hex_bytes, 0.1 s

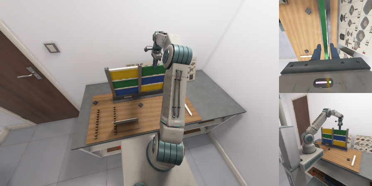R 133 459 712, 0 100 -1, -20 1 98, 28. Base. Head -11 49. Camera 855, 0 76 65, 100 0 0

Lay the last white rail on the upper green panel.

7EF7EE784800800800BF8800800800800800
